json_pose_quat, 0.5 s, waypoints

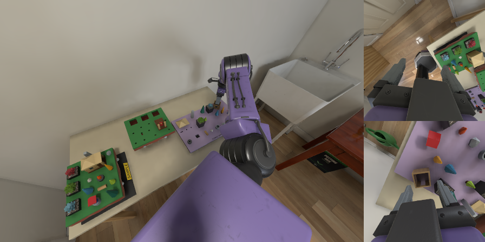R 381 -716 100, 0 1 -100, -47 88 1, 65. L 400 389 342, 0 0 -100, 50 -87 0, 94. Base. Head -45 53. Camera 102 -53 718, 42 -43 -80, -71 -70 0
{"right": {"position": [0.381, -0.716, 0.100], "rotation": [0.001, 0.242, -0.970, -0.004], "gripper": 0.065}, "left": {"position": [0.400, 0.389, 0.342], "rotation": [0.001, -0.966, -0.257, -0.001], "gripper": 0.094}, "base": [0.000, 0.000, 0.000], "head": [-0.792, 0.924]}

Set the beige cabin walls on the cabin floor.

{"right": {"position": [0.381, -0.725, 0.047], "rotation": [-0.001, 0.215, -0.977, -0.001]}, "left": {"position": [0.400, 0.390, 0.342]}}
